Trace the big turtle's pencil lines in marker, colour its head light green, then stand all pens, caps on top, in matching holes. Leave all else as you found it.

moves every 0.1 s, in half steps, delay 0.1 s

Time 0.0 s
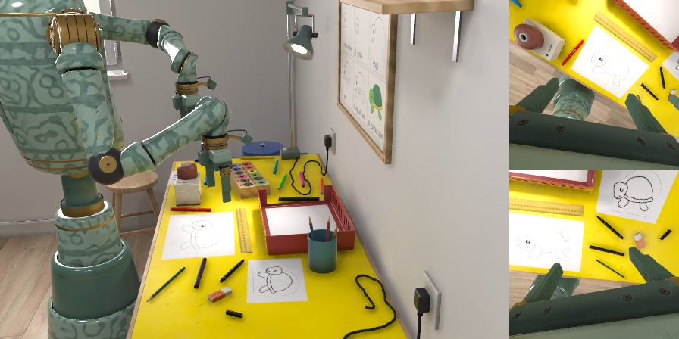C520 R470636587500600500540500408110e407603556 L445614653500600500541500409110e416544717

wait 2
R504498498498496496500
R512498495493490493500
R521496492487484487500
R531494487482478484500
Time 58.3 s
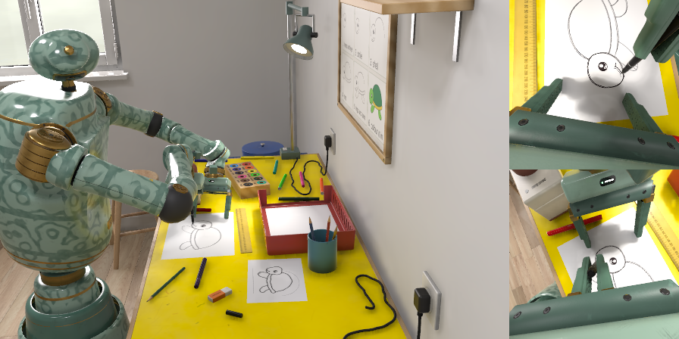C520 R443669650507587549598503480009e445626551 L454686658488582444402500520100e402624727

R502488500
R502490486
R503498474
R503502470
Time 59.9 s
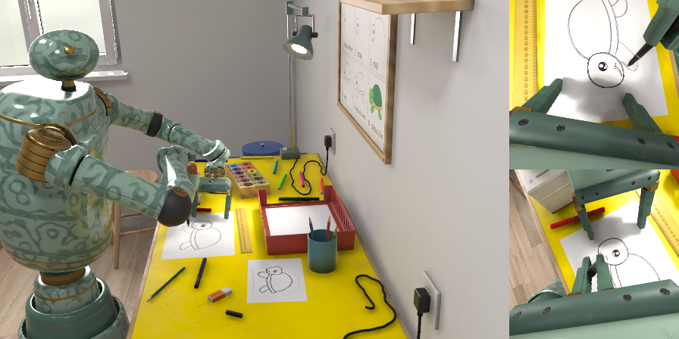C520 R439669646507587549598503480009e445627548 L454686658488582443402500520100e402624727

R490502505
R490502503
R492502503
R492502501
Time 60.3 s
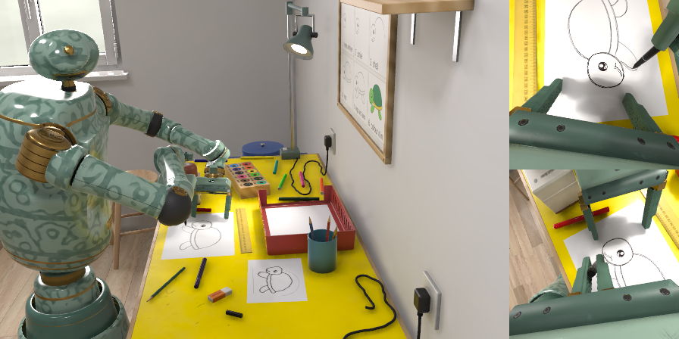C520 R437669647508587549598503480009e445627549 L454686658488582443402500520100e402624727

R494502499
R496502496
R498502496
R502502498
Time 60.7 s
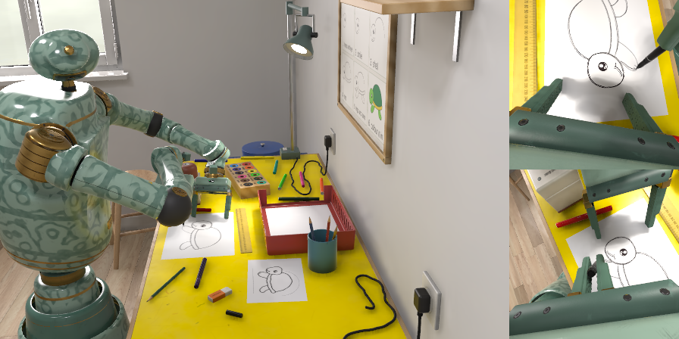C520 R435669647507586550598503480009e444628549 L454686658488582443402500520100e402624727

R506502497
R508502495
R508502495
hold
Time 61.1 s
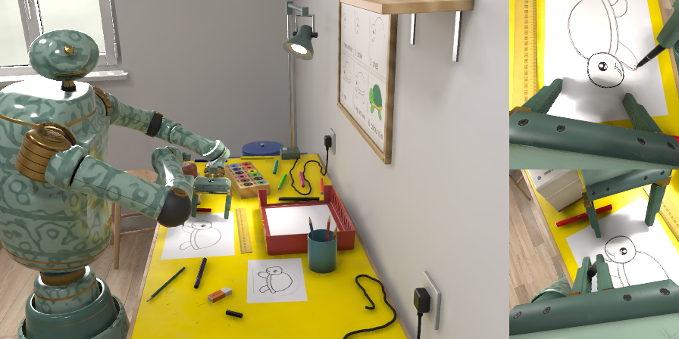C520 R435669646507586550598504480009e445628548 L454686658488582443402500520100e402624727

hold
R500502502
R498502504
R496502504
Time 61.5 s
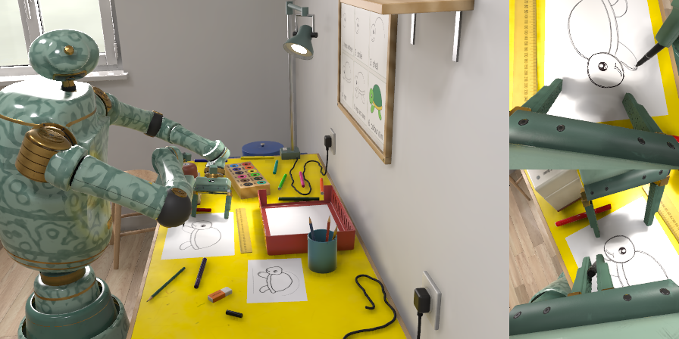C520 R436669646507587550598503480009e445628548 L454686658488582443402500520100e402624727

R496502504
R496502500
R498502498
R498502496
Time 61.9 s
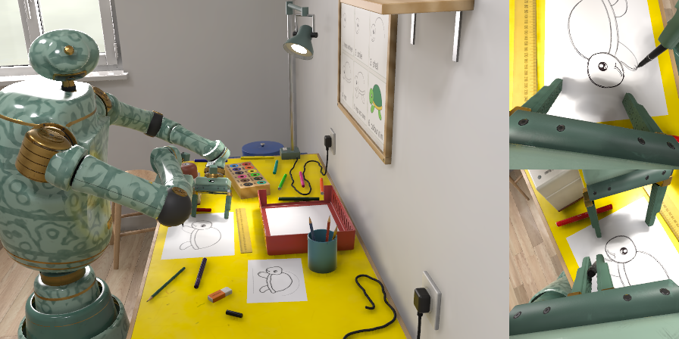C520 R435669647508587549598503480009e445628549 L454686658488582443402500520100e402624727

R499502494
R501502494
R506502495
R508502497
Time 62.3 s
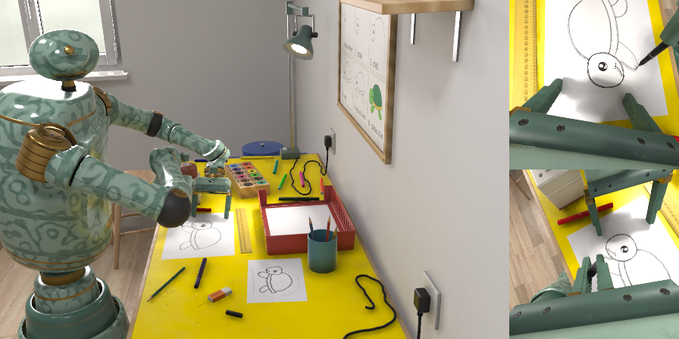C520 R434669646507586550598503480009e444628548 L454686658488582443402500520100e402624727

R510502497
hold
hold
R502502500
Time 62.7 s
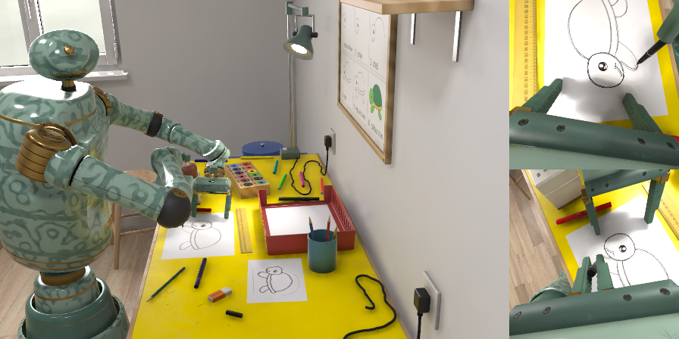C520 R435669645507586550598504480009e445628547 L454686658488582443402500520100e402624727

R498502502
R496502502
R496502502
R496502500
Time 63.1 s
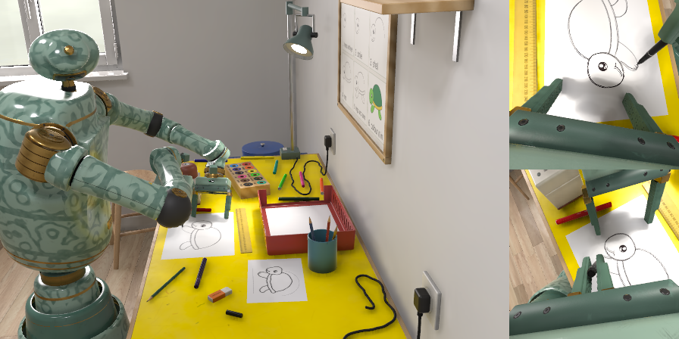C520 R435669645508587549598503480009e445628547 L454686658488582443402500520100e402624727

R498502498
R499502494
R501502492
R501502490
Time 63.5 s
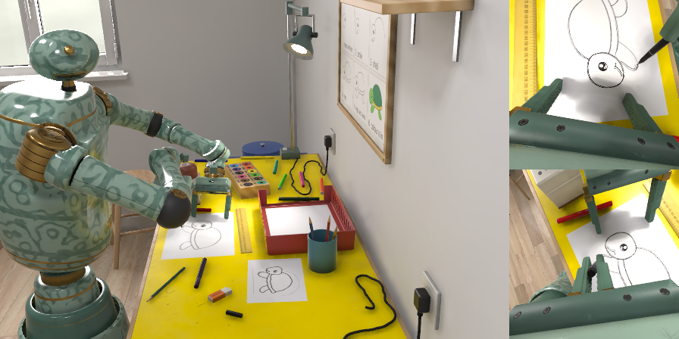C520 R434669644507586550598503480009e445628547 L454686658488582443402500520100e402624727

R503502488
R505502487
R506502485
R508502485
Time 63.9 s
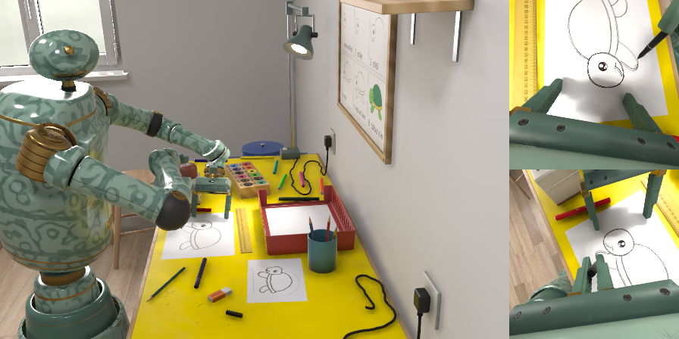C520 R434669642507586550598503480009e445628544 L454686658488582443402500520100e402624727

R510502485
R512502485
R514502484
R516502484
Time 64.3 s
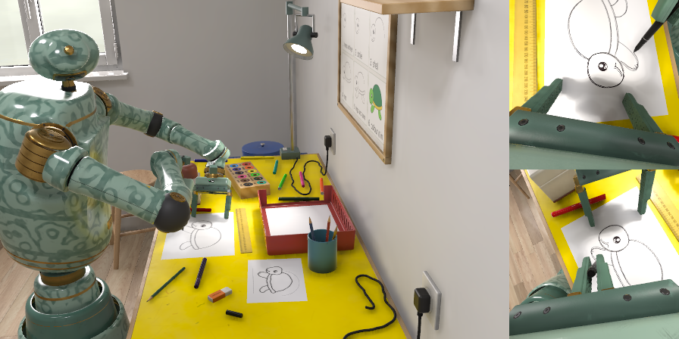C520 R436669638507586550598504480009e445628540 L454686658488582443402500520100e402624727

R518502484
R518502484e498504482
R521502486
R519502488
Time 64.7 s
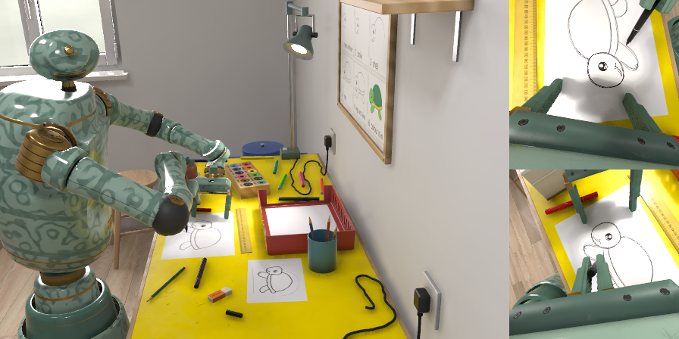C520 R440669635507586550598504480009e444627536 L454686658488582443402500520100e402624727

R519502490
R513502493
R512502497
R508502499
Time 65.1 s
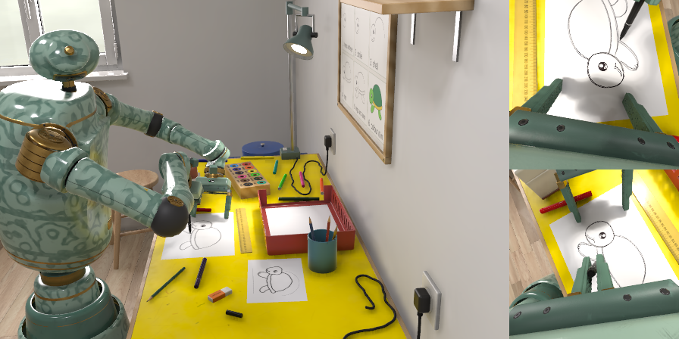C520 R443669633507586550598503480009e444627534 L454686658488582443402500520100e402624727

hold
hold
R499502506
R493502513
R488502515
